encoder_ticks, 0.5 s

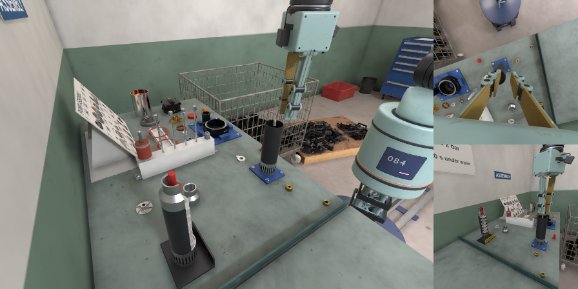R joints 34 21 116 0 43 13, 555 -354 264, 0 -1 -100, 73 69 0, 30. Torso joints 144. Base. Camera 1116 -163 508, -64 -53 -55, -63 78 -1
2433,2287,3363,2043,2537,2196,30,144,0,0,2048

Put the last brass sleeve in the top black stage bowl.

2351,2298,3438,2043,2456,2511,30,144,0,0,2048
